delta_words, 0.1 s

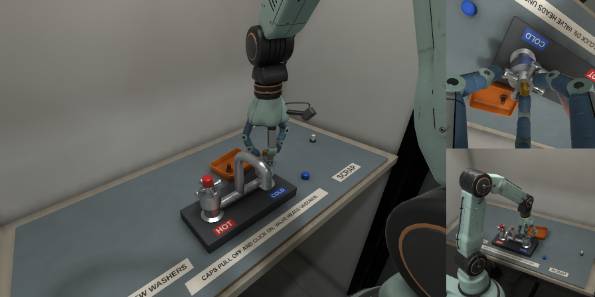R 84 319 497, 0 100 0, -81 0 -58, 39, tips 0 -35 146, 18 16 143, -17 16 143. Base. Camera 456, -4 51 86, 100 8 0

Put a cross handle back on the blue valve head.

R right 1 up 20 near 1 open 32t500489500i519507503m481506503
